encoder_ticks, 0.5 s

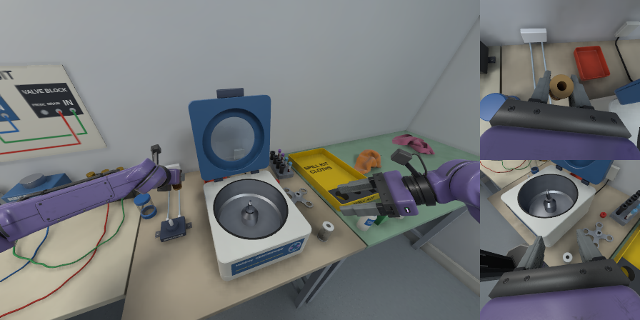R joints 143 103 64 123 -28 -88 163, 416 -297 222, 37 70 -61, 91 -39 11, 63. L joints 112 58 72 113 41 70 45, 618 223 141, 74 -2 -67, -2 -100 1, 36. Torso joints 669. Base. Camera 138 -4 553, 82 -3 -57, -4 -100 0
3670,3224,2773,3447,1728,1045,3899,63,3326,2706,2870,3328,2510,2846,2558,36,669,0,0,2048

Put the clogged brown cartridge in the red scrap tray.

3601,3293,2674,3444,1579,1046,3878,63,3230,2617,2940,3028,2924,2608,2058,26,671,0,0,2048
